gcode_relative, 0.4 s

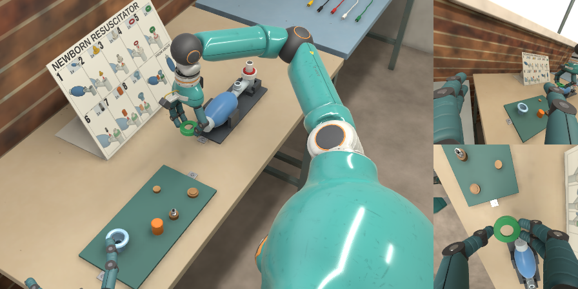R 459 -304 961, 0 0 -100, 91 -41 0, 40, tips 0 -28 145, 12 29 147, -12 30 147. L 467 215 1073, 77 -64 -7, -62 -77 15, 126, tips 0 75 145, 12 -74 147, -12 -74 147. Base. Camera 52 631 1919, 24 -66 -71, -94 -34 1

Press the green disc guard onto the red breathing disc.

T1 G91 G1 X-13.8 Y-91.9 Z0.7 A-0.3 B0.2 C3.3 S25.9
